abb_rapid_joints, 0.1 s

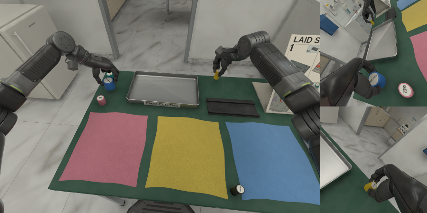R joints 73 27 -57 59 56 -63 10, 689 -211 64, 0 0 -100, 97 26 0, 17, tips 15 29 124, 24 60 125, 6 61 125, -10 43 56, -22 42 51. L joints 67 47 -54 70 94 -72 -47, 577 294 61, 0 0 -100, -50 87 0, 39, tips 15 -19 124, 23 -72 125, 6 -73 126, -10 -43 56, -22 -42 51. Torso joints 282. Base. Head 6 49. Camera 95 9 516, 62 6 -78, 10 -100 0
T_ROB_R: MoveAbsJ [72.6,27.3,-56.6,59.0,56.0,-63.1,9.8], vmax, fine, tool0;
T_ROB_R: g_MoveTo 16.6;
T_ROB_R: Set_thumb [15.2,29.3,124.1];
T_ROB_R: Set_index [24.0,60.5,125.1];
T_ROB_R: Set_middle [5.9,61.4,125.4];
T_ROB_R: Set_ring [-10.3,42.7,56.1];
T_ROB_R: Set_little [-22.0,42.0,50.9];
T_ROB_L: MoveAbsJ [66.7,47.2,-53.5,69.8,93.9,-72.3,-46.9], vmax, fine, tool0;
T_ROB_L: g_MoveTo 39.0;
T_ROB_L: Set_thumb [15.4,-18.5,124.1];
T_ROB_L: Set_index [23.5,-72.3,125.5];
T_ROB_L: Set_middle [6.0,-72.7,125.6];
T_ROB_L: Set_ring [-10.1,-43.0,56.0];
T_ROB_L: Set_little [-21.7,-41.6,51.4];
Set_torso [281.9];
Set_base [0.0,0.0,0.0];
Set_head [5.6,48.7];

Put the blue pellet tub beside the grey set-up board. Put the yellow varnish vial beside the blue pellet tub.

T_ROB_R: MoveAbsJ [73.1,27.2,-56.5,59.1,56.1,-63.8,9.8], vmax, fine, tool0;
T_ROB_R: g_MoveTo 2.0;
T_ROB_R: Set_thumb [16.7,42.6,120.2];
T_ROB_R: Set_index [22.5,53.9,123.2];
T_ROB_R: Set_middle [5.9,54.4,122.4];
T_ROB_R: Set_ring [-10.5,42.7,56.1];
T_ROB_R: Set_little [-21.4,41.2,51.1];
T_ROB_L: MoveAbsJ [67.3,47.2,-53.4,70.0,94.0,-73.0,-46.4], vmax, fine, tool0;
T_ROB_L: g_MoveTo 24.0;
T_ROB_L: Set_thumb [16.3,-33.4,121.3];
T_ROB_L: Set_index [22.5,-64.7,124.1];
T_ROB_L: Set_middle [6.0,-65.0,123.2];
T_ROB_L: Set_ring [-10.3,-43.4,55.7];
T_ROB_L: Set_little [-21.2,-41.1,51.8];
Set_base [0.0,0.1,0.0];
Set_head [5.8,48.6];
